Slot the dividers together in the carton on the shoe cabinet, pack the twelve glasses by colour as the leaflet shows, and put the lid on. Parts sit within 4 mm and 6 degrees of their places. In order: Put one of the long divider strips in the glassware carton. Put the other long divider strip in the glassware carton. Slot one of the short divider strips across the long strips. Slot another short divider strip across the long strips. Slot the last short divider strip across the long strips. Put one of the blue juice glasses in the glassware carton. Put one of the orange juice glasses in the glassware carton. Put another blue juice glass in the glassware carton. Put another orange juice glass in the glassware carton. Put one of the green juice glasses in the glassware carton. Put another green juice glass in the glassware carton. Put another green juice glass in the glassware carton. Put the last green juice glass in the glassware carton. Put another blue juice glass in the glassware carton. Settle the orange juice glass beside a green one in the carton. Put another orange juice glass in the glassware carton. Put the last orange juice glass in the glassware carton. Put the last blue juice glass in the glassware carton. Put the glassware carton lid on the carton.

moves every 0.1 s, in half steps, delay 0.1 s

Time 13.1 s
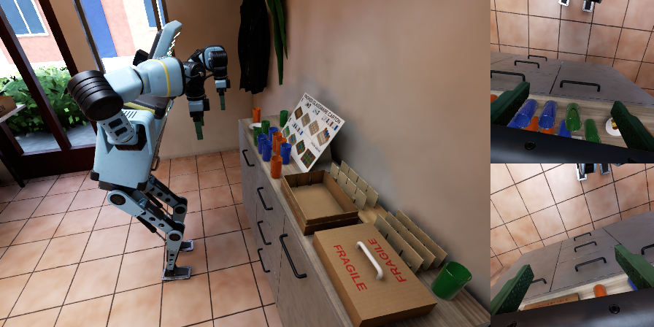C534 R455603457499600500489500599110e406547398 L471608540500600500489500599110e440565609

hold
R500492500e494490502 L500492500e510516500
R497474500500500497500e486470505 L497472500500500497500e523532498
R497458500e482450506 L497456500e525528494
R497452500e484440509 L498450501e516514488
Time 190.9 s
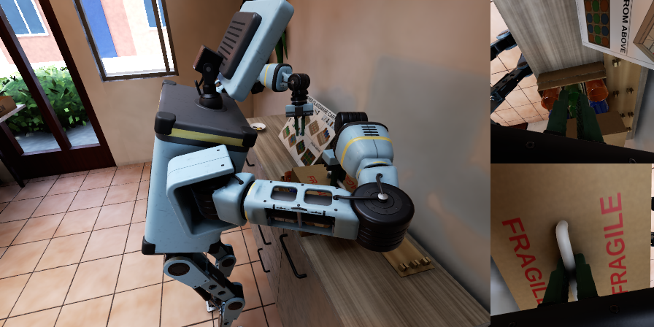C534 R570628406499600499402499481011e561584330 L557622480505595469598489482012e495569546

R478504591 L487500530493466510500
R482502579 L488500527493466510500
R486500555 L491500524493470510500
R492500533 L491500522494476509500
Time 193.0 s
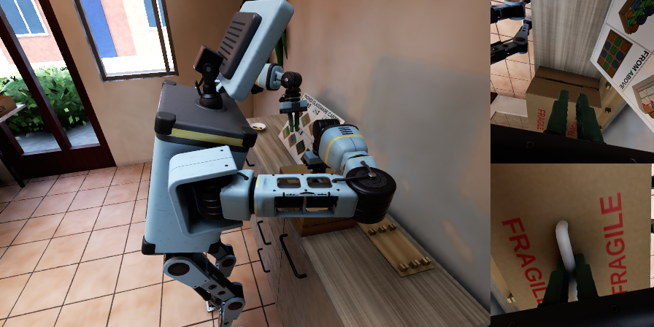C534 R564644424500600500402500481011e565591347 L554622488507593463598500518012e486572552

R500512500
hold
R500508500500500500529
L501500502
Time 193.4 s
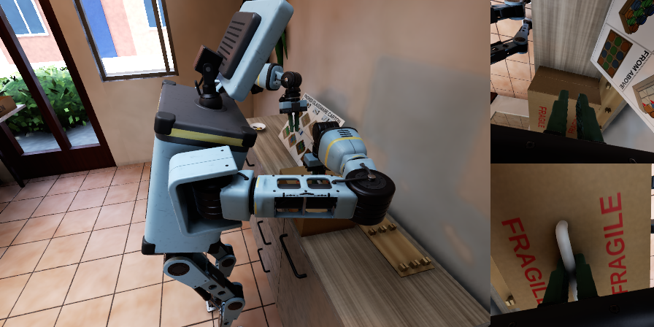C534 R564645424500600500402500481011e565592347 L553622488507593463598500518012e486572552

hold
hold
hold
hold
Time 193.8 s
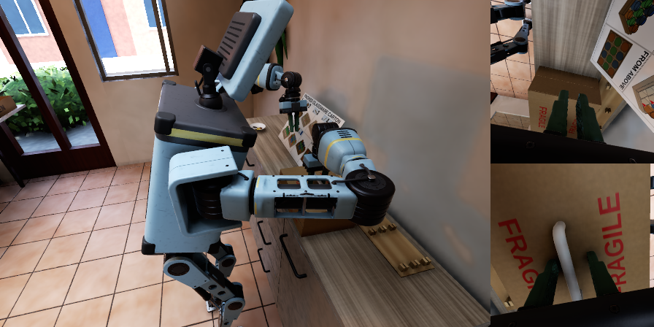C534 R563646424500600500402500481040e565592347 L553622488507593463598500518012e486572552

R501490502 L499500508500500500540
R501476502 L497500520500500500540
R501452502 L495500534500500500540e480502510
R497430500 L491500542500500500537e476502511
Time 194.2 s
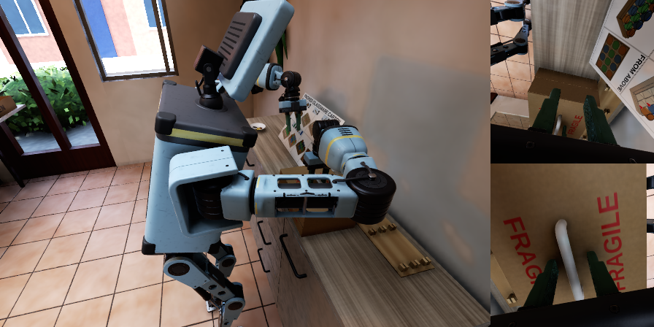C534 R564641424500600500402500481040e565590347 L553622492507593463598500518047e484573553

R492412499 L492500536
R480406497500500500530e494446502 L495500524
R468420494e493452498 L498502514
R458436491e493462498
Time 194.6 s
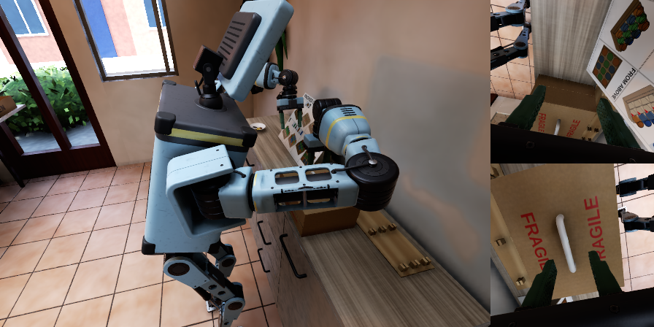C534 R560622424500600500402500481059e564579347 L552622498507593463598500518069e480574555

R464458492
R476478495
R489492498
R497498500
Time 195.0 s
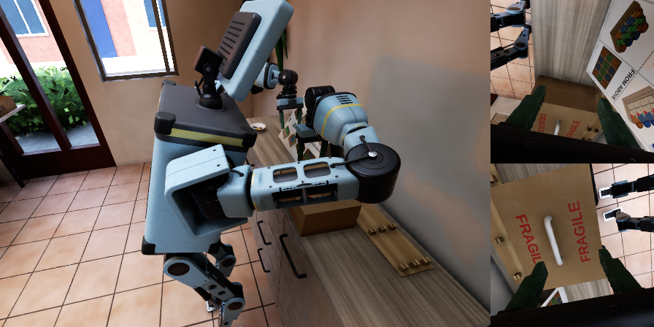C534 R554616422501600500402500481070e563575347 L552622498507593463598500518069e480574555

hold
hold
hold
hold
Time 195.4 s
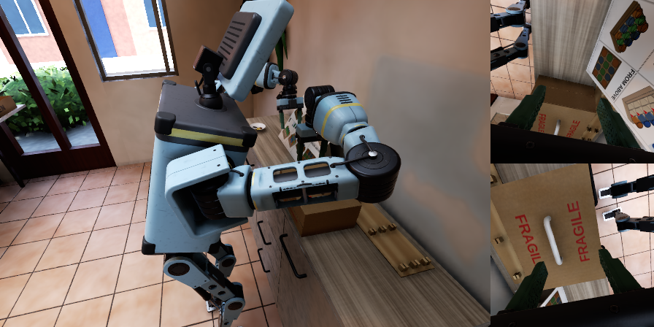C534 R554616422500600499402500481070e563575347 L552622498507593463598500518069e480574555

hold
hold
hold
hold
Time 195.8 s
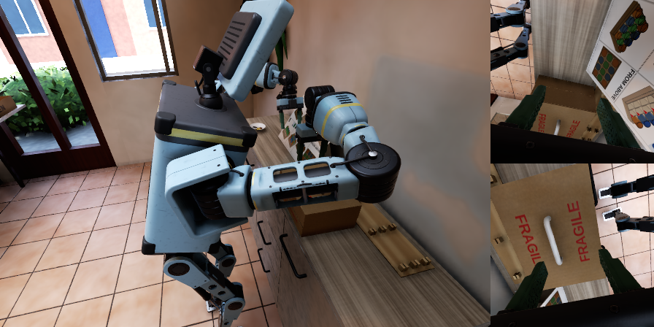C534 R554616422500600499402500481070e563575347 L552622498507593463598500518069e480574555

done
